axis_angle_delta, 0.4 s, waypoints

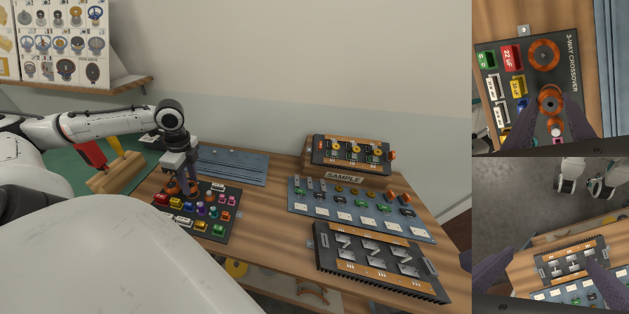R 392 -202 235, 0 0 -100, 0 100 0, 128. L 296 405 50, 0 0 -100, 90 44 0, 42. Base. Head 41 40. Camera 134 56 472, 58 50 -64, 66 -75 0

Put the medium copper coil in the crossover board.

right position: 0.0 0.0 0.0
left position: 0.0 0.0 -0.6; rotation: 0.65 -0.31 0.69 0.2; gripper: 3.2
base: 0.0 0.0 0.0
